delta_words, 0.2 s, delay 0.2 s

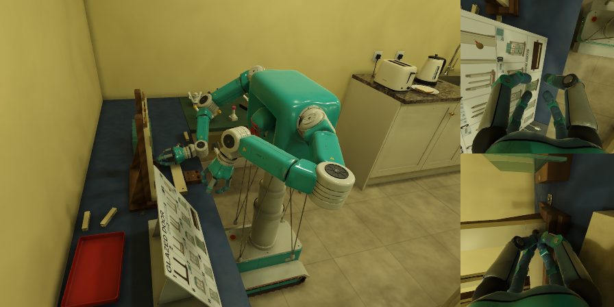R -292 775 1090, -94 19 -27, 33 70 -64, 0, tips 0 -5 124, 7 0 123, 0 5 124, -6 0 124. L -18 605 711, -31 95 7, 36 5 93, 30, tips 0 22 124, 22 0 123, 0 -22 123, -22 0 123. Base. Camera 1585, 4 55 84, 100 -7 0

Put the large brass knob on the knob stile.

R right 28 up 6 away 8t500514491i482500487m500479485r522500485 L right 0 open 1i500500501m500499500r500500500 B500500500
